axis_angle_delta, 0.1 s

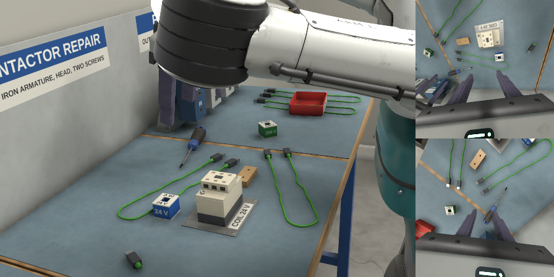R 512 -244 155, -1 -4 -100, 93 37 -3, 48. L 489 20 218, 24 -27 -93, 21 95 -22, 70. Base. Camera 218 734 478, 27 -88 -40, -96 -26 -7

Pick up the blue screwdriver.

right position: 3.4 -0.3 -2.9; rotation: -0.04 -0.09 -1.00 16.1; gripper: 4.4
left position: -1.7 -1.6 5.7; rotation: -0.41 0.88 -0.23 11.0
